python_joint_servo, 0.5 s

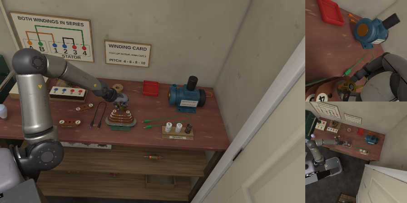R joints 147 6 -64 124 15 -4 26, 236 -535 142, -2 -4 -100, -9 -100 4, 8, tips 13 24 104, 13 52 105, 5 38 53, -9 36 47. Torso joints 765. Base. Camera -386 -175 921, 53 -47 -71, -58 -81 12
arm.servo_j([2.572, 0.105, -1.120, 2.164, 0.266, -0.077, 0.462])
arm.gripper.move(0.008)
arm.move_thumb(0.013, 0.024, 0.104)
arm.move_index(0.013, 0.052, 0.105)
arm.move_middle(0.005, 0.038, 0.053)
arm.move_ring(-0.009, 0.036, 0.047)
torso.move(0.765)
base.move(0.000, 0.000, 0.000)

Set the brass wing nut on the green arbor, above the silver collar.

arm.servo_j([2.570, 0.106, -1.119, 2.164, 0.266, -0.076, 0.462])
arm.gripper.move(0.024)
arm.move_thumb(0.013, 0.010, 0.104)
arm.move_index(0.013, 0.067, 0.105)
arm.move_middle(0.005, 0.036, 0.056)
arm.move_ring(-0.009, 0.035, 0.050)
